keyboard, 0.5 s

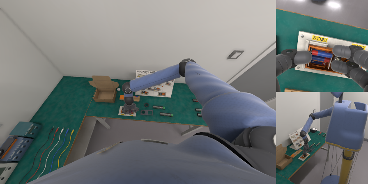R -78 890 369, -2 100 0, -100 -2 -7, 34, tips 0 -29 159, 15 27 160, -15 27 160. Base. Head -5 55. Camera 934, 0 82 57, 100 0 0

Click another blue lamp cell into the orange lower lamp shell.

> a2 f13 z4 thumb 0 -2 -1 index 0 3 0 middle 0 1 0
